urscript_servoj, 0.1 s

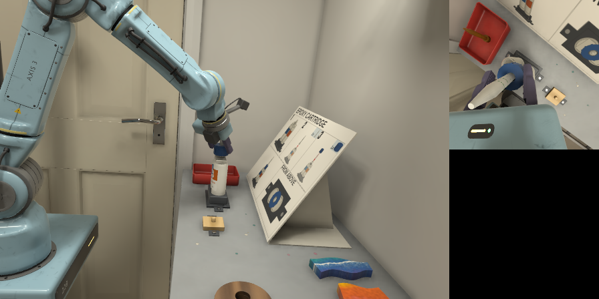R joints -11 12 -1 115 35 35 101, 537 153 1007, 41 42 -81, 72 -70 0, 52. Torso joints 426. Camera 435 -650 1222, 11 96 -26, 99 -9 9
servoj([-0.1890, 0.2115, -0.0119, 2.0035, 0.6089, 0.6029, 1.7698])
rq_move(71)
set_torso([0.426])

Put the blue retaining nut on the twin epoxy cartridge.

servoj([-0.1830, 0.2187, -0.0155, 1.9857, 0.5825, 0.6399, 1.7602])
